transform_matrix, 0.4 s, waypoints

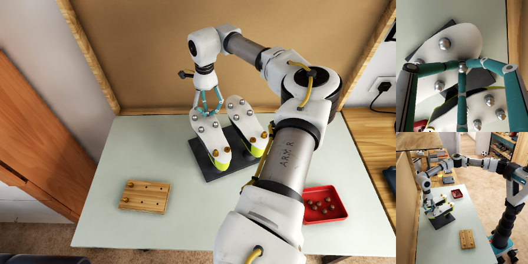R 647 -317 181, 0 0 -100, 55 -83 0, 13, tips 0 -12 199, 12 7 199, -11 7 199. Camera 39 -208 852, 61 -6 -79, -19 -98 -7
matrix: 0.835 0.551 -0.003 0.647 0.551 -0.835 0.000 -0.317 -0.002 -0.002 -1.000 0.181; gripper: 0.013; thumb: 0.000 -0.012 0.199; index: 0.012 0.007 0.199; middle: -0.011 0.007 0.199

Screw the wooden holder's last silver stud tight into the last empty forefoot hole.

matrix: 0.896 -0.443 -0.003 0.647 -0.443 -0.896 0.003 -0.317 -0.004 -0.001 -1.000 0.182; gripper: 0.000; thumb: 0.000 -0.005 0.196; index: 0.000 0.002 0.195; middle: 0.000 -0.001 0.196
